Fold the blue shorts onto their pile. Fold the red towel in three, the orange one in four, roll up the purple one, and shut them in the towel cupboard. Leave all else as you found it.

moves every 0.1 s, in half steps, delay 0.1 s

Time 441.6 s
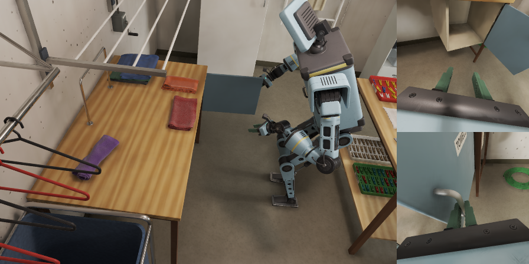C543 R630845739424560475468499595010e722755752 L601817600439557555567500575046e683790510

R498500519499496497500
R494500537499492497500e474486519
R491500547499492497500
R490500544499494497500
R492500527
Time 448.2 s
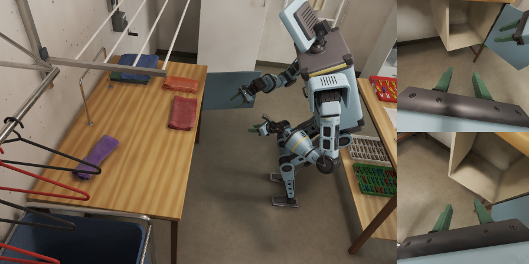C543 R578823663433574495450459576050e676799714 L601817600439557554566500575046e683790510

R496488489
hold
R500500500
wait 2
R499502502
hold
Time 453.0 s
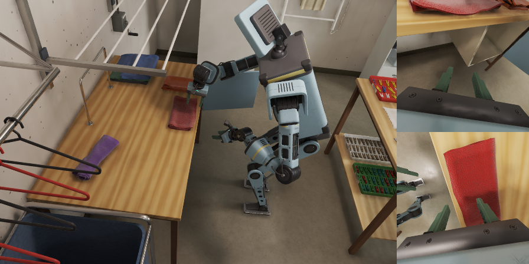C543 R511781603486599501402486512063e558758661 L545817582439557555567500574046e627790492

hold
R498526504e499500515
R495554506499500497503e497498530
R493566510500500496500e498496532
R496562509e501502522
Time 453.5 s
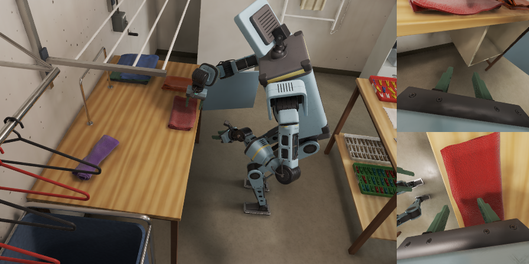C543 R510789604487599501402487512066e558758664 L545817582439557555567500574046e627790492

R497548505
R498532504
R497524501
R497524501
R500514500
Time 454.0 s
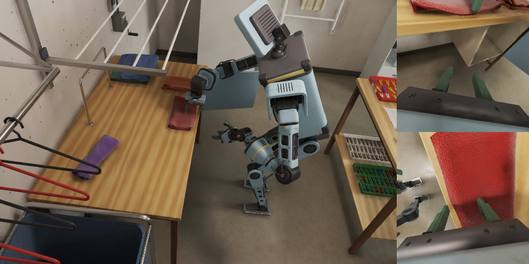C543 R509800605488599502401488512066e558760667 L545817582439557555567500574046e627790492

R500504500
R500500500
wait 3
R503500499
R503498499
hold
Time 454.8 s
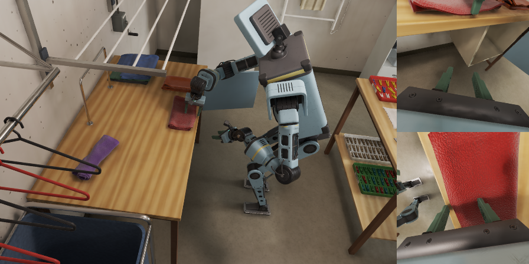C543 R509801605488599501401488511066e559761667 L545817582439557555567500574046e627790492

hold
hold
R497506501
R496510500
hold
hold
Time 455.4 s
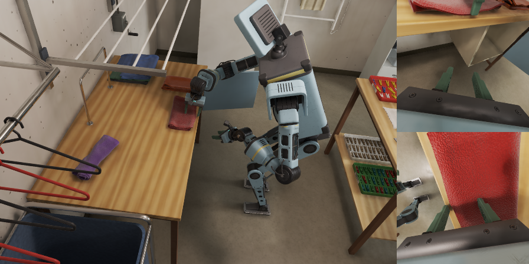C543 R509802606488599501401488512066e559761667 L545817582439557555567500574046e627790492

hold
R500502500
R500504500
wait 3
R498502499
R498504499
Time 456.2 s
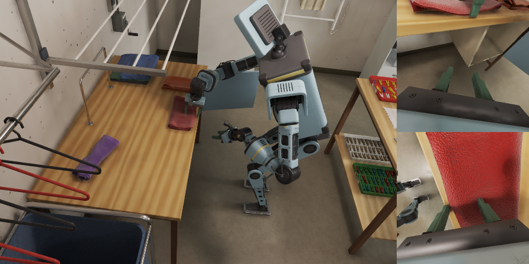C543 R509802605488599501401488511066e559761667 L545817582439557555567500574046e627790492

R500504500
hold
hold
R500504500
hold
R500504500499502497500
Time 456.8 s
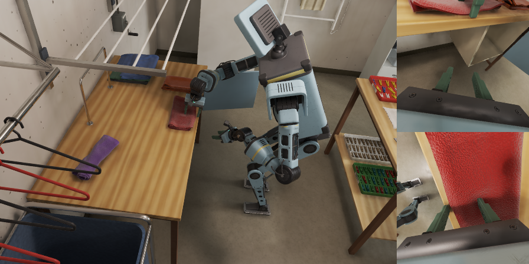C543 R509803605488599501401488511066e559761667 L545817582439557555567500574046e627790492

hold
hold
R500504500
R500506500
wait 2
R497506501500500500495
